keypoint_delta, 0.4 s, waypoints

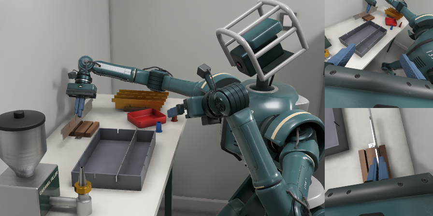R -327 641 1688, -9 81 -57, -99 0 16, 2. L 80 419 1129, -36 45 82, 92 5 38, 110. Base. Camera 713, 0 34 94, 100 -1 0

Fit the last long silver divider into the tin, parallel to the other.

R529447445498501500506501499 L500500500 B500500500
